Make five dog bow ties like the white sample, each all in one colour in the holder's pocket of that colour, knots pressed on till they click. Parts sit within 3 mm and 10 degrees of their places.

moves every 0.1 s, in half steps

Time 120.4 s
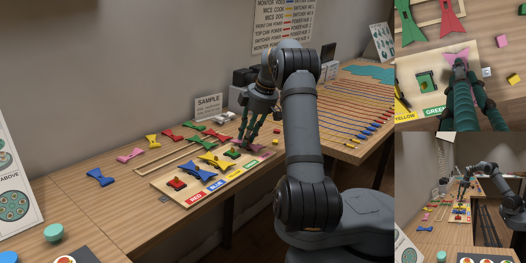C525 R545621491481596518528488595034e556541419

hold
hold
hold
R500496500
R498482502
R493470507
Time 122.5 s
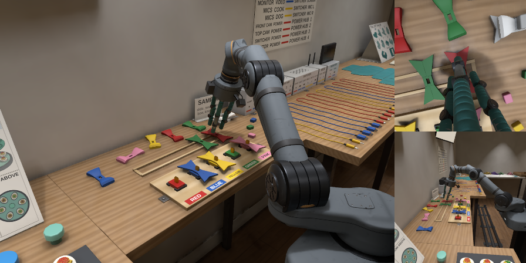C525 R519620516480596520528486595038e544553444

R502528500
R502522500
R500514500500502500485
R500508502
hold
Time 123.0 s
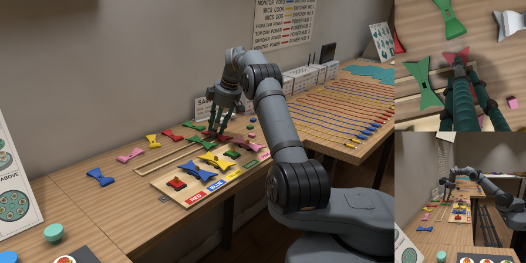C525 R520625516481596520529486595034e544555444

hold
hold
hold
R500500500500500500495
hold
hold
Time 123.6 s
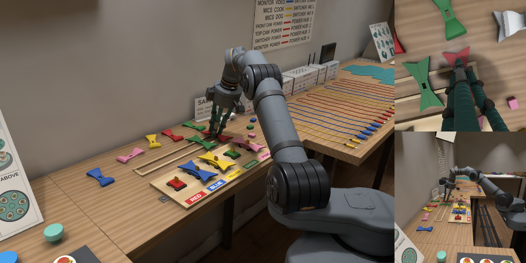C525 R520625517481596520528486595026e544555444

R500484500
R498468498
R495450485
R488442465
R474458437
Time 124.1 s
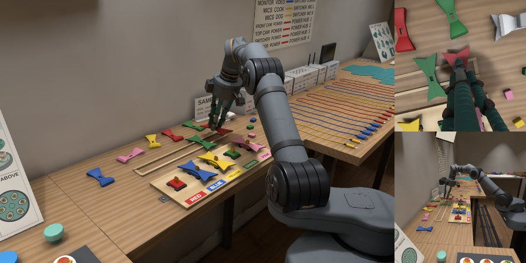C525 R518616513480596520529486595026e543550440

R466480415e483472422
R464492404e483480412
R466494403
R466496403
R464498404
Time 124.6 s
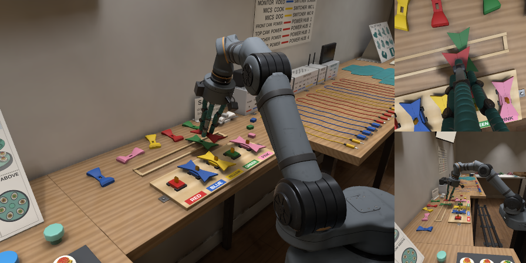C525 R509613489480596521529485595026e540543417

R464496404498498500500
R464496402
R464496402
R464496404
R464498404
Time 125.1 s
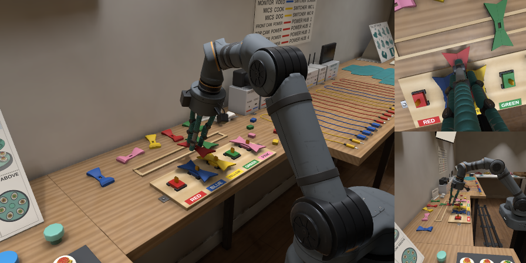C525 R499612463480596520528486595026e540536395

R465502407
R466508413e504498442
R471512422e502502454
R479510444e502500468
R488506465e499492482
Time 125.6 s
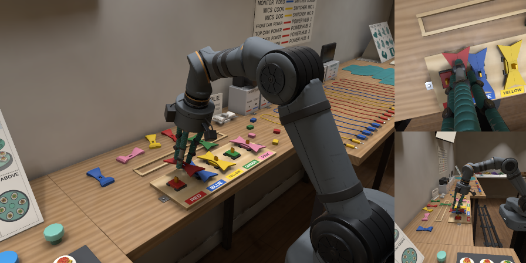C525 R491613441480596520528485595026e542534380

R495506483e499496492
hold
hold
hold
hold
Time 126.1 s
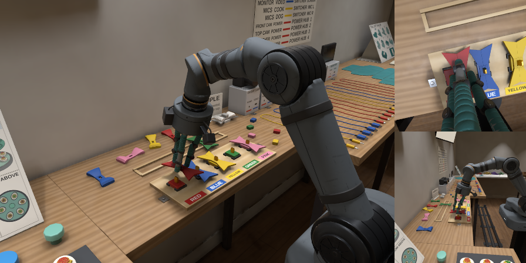C525 R491614439480596520528486595026e542533379

hold
R492500488
R486502477
R481506470
R482510473498500500500
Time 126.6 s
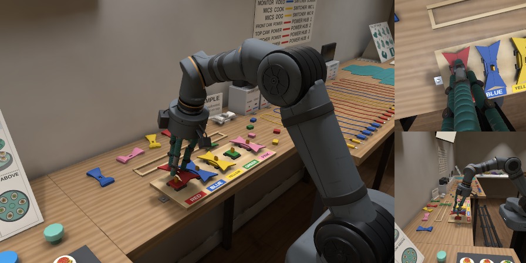C525 R488615434480596520528486595026e541533377

R489514484
R497516495e498498500
R500518500e500496500
R500520500
R500520500
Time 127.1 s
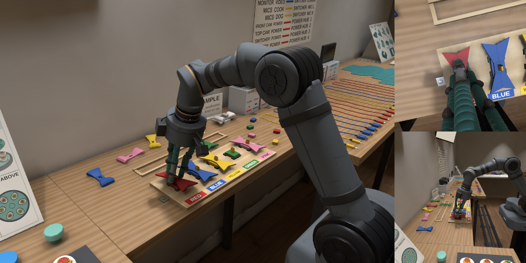C525 R487620433481596519528487595026e540534377

R500516500
R500508500
hold
hold
R500502500500500500514
hold
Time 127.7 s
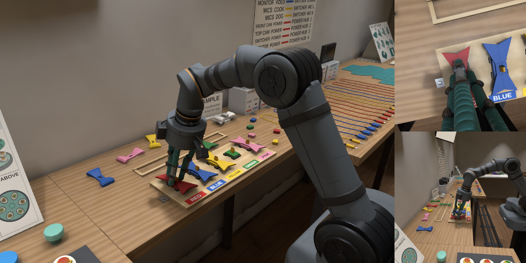C525 R487621433480596519528487595028e540534377

hold
R500502500
hold
hold
R500490500
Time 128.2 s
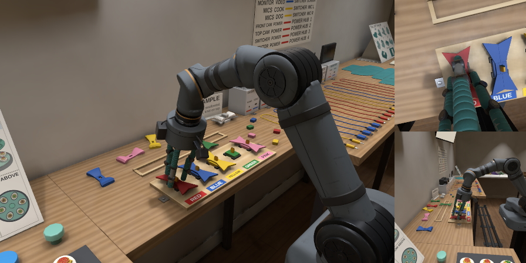C525 R487621433481596519528487595041e540534377

R500476500
R503466509500506502500
R506462523497516504500
R511470541493532507497
R515488555490546508500
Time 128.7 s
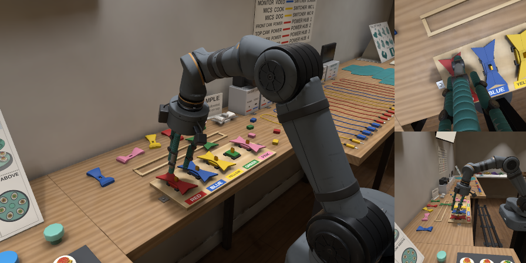C525 R488613439480596520544491589041e540532379

R516500562488552510500
R517504564488554512500
R517502566490556512500
R519502566490556512500
R517502566490554512500
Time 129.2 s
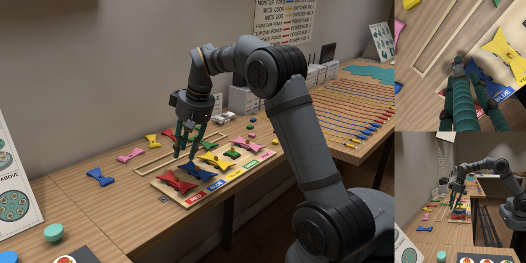C525 R493614457480596519583506556038e538535391

R517504566490554510500
R517504566490556510500e496524548
R517502566490556512500
R519502566490554512500
R519504568490554512500
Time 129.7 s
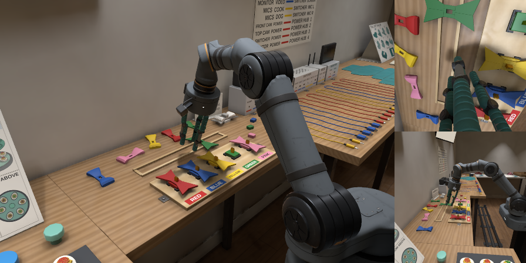C525 R498615474481596519598519506038e536540405

R517504566490554512500
R516502560490554512500
R516504560490556510500
R517508564490556510500
R517512568490552512500
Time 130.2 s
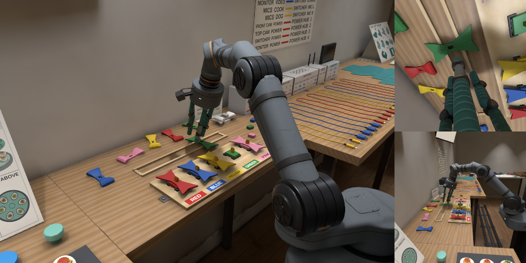C525 R502616491481596519585526454038e536545420

R517512566492548513500
R515510553494540509500
R508506534495528505500
R503504519497516504500
hold
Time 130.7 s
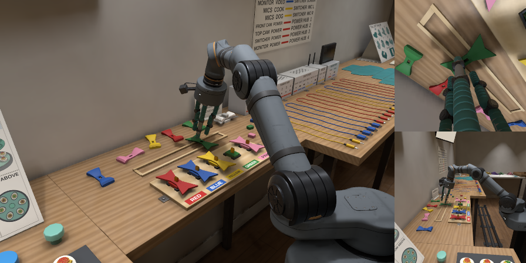C525 R505618502481596519568527431038e536550431

hold
hold
hold
R500510500
R502518500e500514498
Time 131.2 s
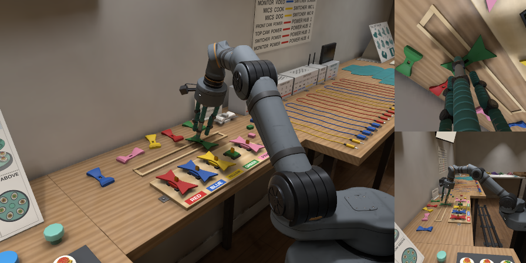C525 R505620502481596519568527432038e536550431

R502526498498500502500
R502528498
R500522500
R500516500500500500484
R500508502
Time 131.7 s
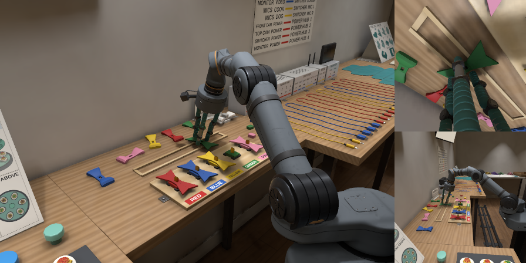C525 R506625502480596518568527431035e537554431

hold
hold
hold
hold
hold
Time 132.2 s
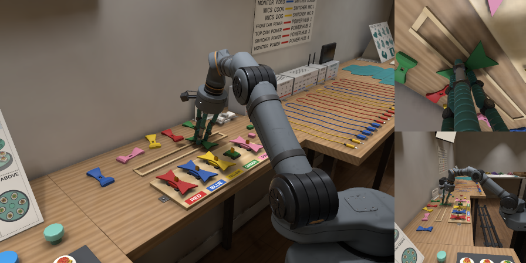C525 R505625502480596518568527431026e537554432

R500486500500500500506
R500470498
R509450495
R520442487
R546454469
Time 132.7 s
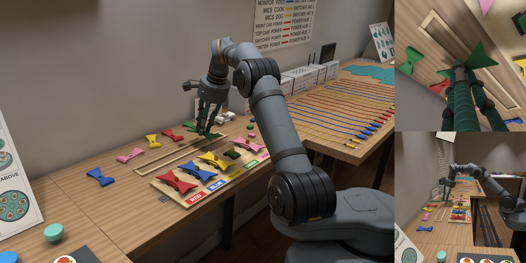C525 R508615500480596519568528432026e538549430

R569476455500500498500
R580490447
R582496447
R575504452e539480448
R566508457e534486455
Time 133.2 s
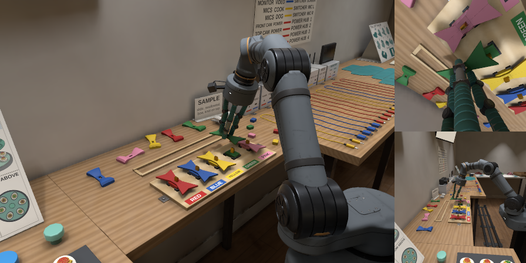C525 R529613487480596520567528432026e549540415

R548508468500500498500e524488468
R530506481e516496480
R514504492e505496493
Re500496498
R500500500
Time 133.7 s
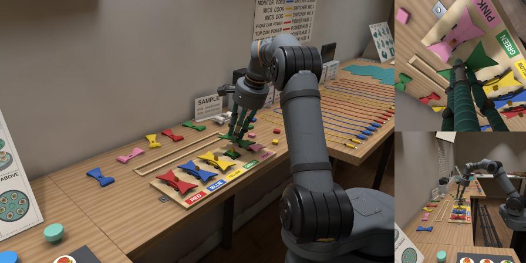C525 R535614483481596520568528432026e553538409

hold
hold
hold
R492502488498500500500
R484504475
R481508468498500498500
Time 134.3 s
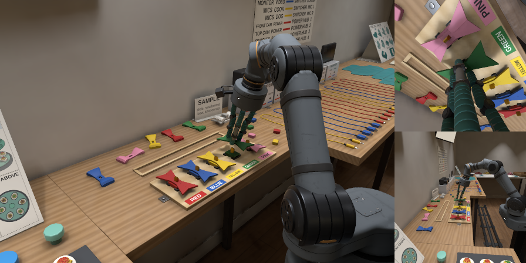C525 R532614480481596519568527432026e553538408

R483510469
R489514480498500500500
R497514493
R500518500
R500520500
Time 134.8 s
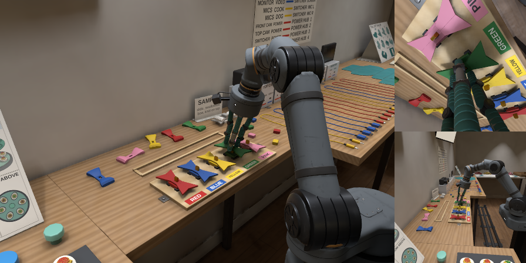C525 R531619476481597518568526431026e552538405

R500520500
R500516500
R500510500
R500502500
hold
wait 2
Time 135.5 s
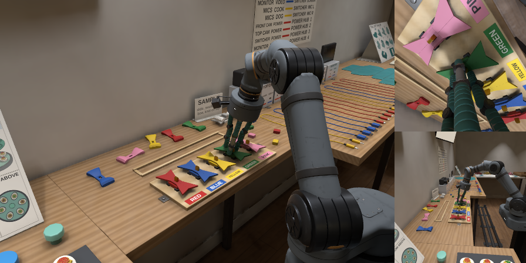C525 R531621476481597518568526431026e552538405

R500500500500500500514
hold
hold
R500502500
hold
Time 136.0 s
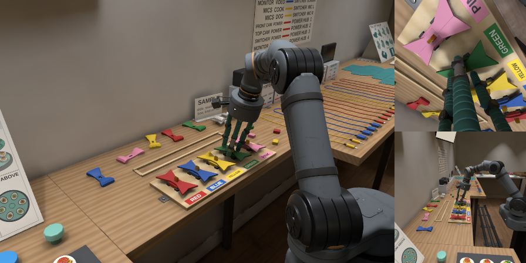C525 R531621476481597518568526431040e552539405

hold
R500498500
R500484502
R495472505
R472472522
R444480539502502502497
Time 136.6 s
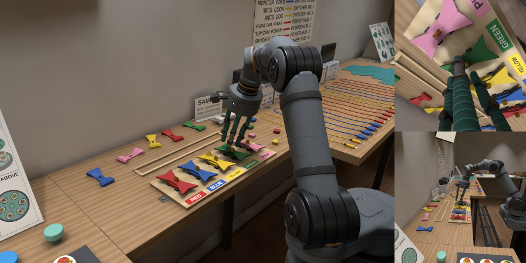C525 R528617478481596518568526431040e550538407

R428492554503504505500e466528543
R420500561505504505500e461536548
R418502563507504505500e456534553
R414502564507504505500e457532551
R414502564507504505500e454536557
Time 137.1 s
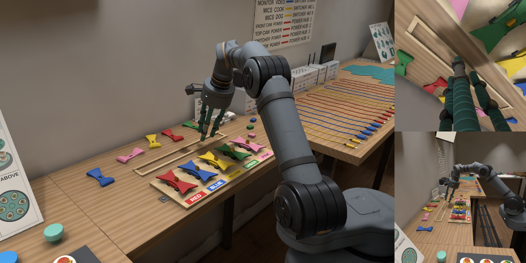C525 R507616494479595522565531430037e539546420

R416502565507504507500e458538556
R416504565507504507500e458540558
R418508565507504507500
R423510560507504505500
R432512553507502505500
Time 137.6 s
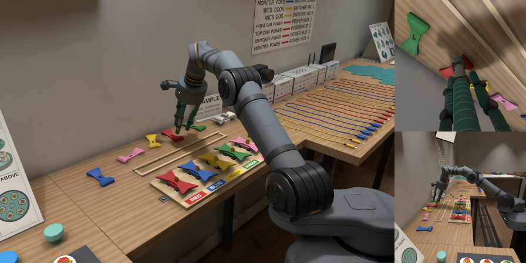C525 R486618510477593527561536429037e527557437

R448510540
R467508527503502505500
R483502513
hold
hold
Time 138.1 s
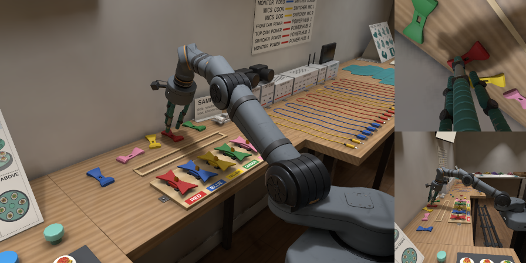C525 R478619517475592530559539429037e524561444

hold
R502510500
R502522500
R502528500
R502528500
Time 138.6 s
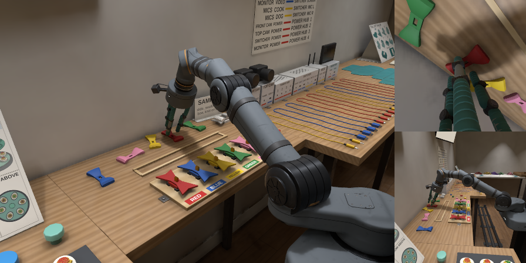C525 R478623517475592530559539429037e524563443

R502524500
R502516500500502500484
R498508500
R498504502
hold
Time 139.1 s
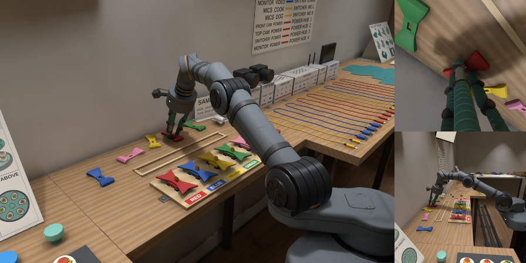C525 R478627517475592530558539429028e523565442

hold
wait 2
R500500500500500500505
hold
hold
R500484500
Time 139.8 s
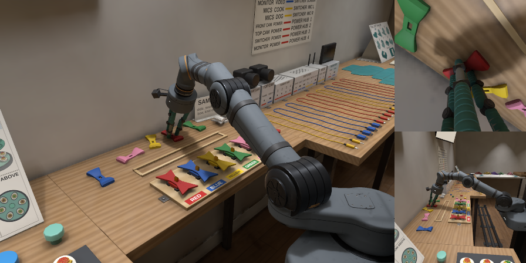C525 R478627517475592530558539429026e523565443

R501466496
R503444480500498500500
R507436461
R512450431500498498500e508460432
R515476403500496498500
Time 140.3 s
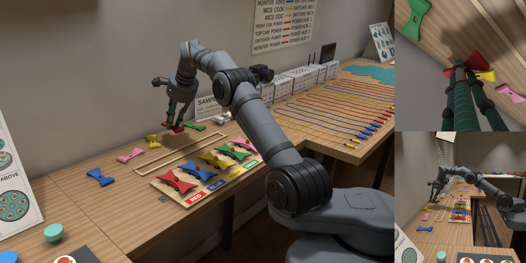C525 R480614509474592530559540430026e525556435

R515490391
R517492389498496498500
R519496392
R519496392498496498500
R517494391498496498500
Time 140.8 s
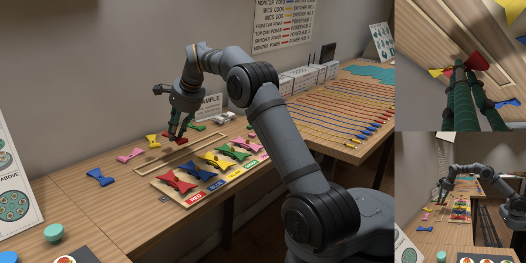C525 R484612480473592530562540432026e532546406

R517494391498496498500
R517498391
R517500391498496498500
R515506399e536464423
R516512409498498498500e527458436
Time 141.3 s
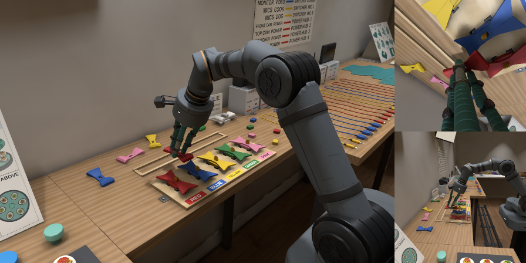C525 R488611451472592529564540434026e543536382

R512514433498498500500e520466455
R506510456e511480473
R501506480
hold
R500500500
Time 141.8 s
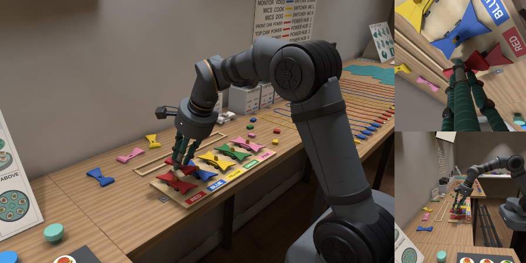C525 R490613441472592528565540435026e546531375

hold
hold
R497500491
R495502483
R493502470498500498500e498490486
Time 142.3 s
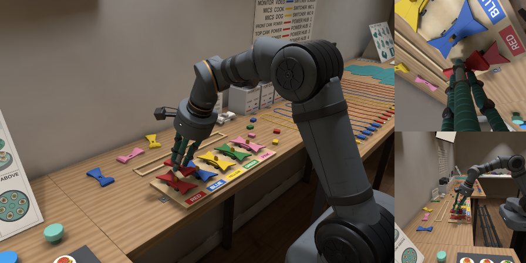C525 R489614438472592528565539435026e546530374

R490502464e497488483
R491506468e498492486
R494510477e500496490
R496512489e499496496
R499514496
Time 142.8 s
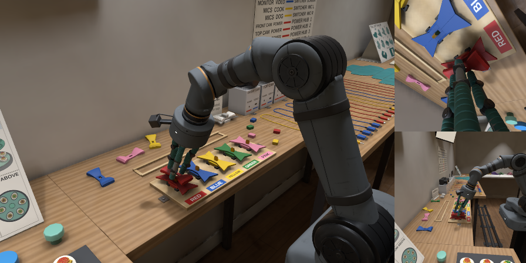C525 R488616432473592528565539435026e546528371

R500514500
R502514500
R500514500
R500512500
hold
